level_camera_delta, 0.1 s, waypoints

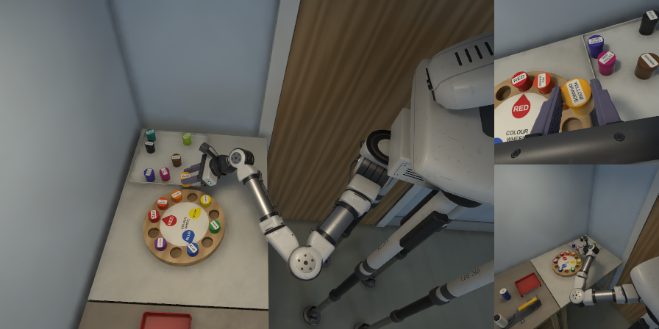R -138 905 621, -82 57 6, 8 1 100, 35. Base. Camera 1029, 6 80 60, 100 -8 0

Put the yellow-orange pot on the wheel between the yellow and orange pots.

R520529470500501500490 B500500500
